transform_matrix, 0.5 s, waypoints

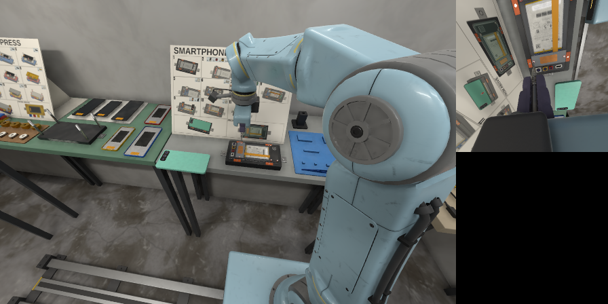R 451 211 99, 1 -2 -100, -100 -2 -1, 7. Base. Head 8 46. Camera 19 196 426, 69 10 -72, 14 -99 0
matrix: 0.019 -1.000 0.006 0.451 -1.000 -0.019 -0.022 0.211 0.022 -0.006 -1.000 0.099; gripper: 0.007
base: 0.000 0.000 0.000
head: 0.141 0.802

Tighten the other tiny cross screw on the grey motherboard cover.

matrix: -0.733 -0.680 -0.005 0.451 -0.680 0.733 -0.013 0.209 0.012 -0.006 -1.000 0.098; gripper: 0.000
